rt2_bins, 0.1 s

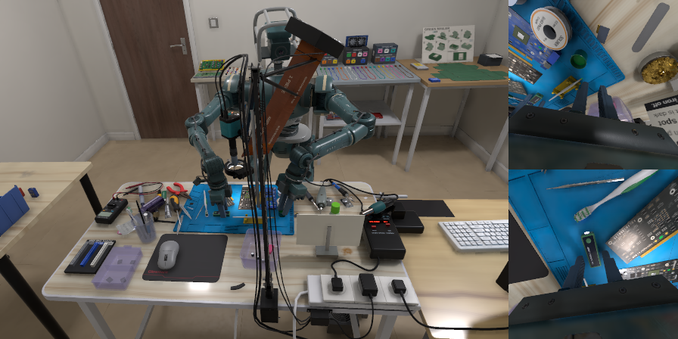R 595 -116 25, -1 6 -100, -99 -16 0, 33. L 594 116 68, 23 -26 -94, 71 71 -2, 19. Base. Camera 1395 255 771, -81 -24 -54, -25 97 -6

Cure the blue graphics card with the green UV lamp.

0 128 128 127 128 128 128 178 128 128 128 128 128 128 210 128 128 128
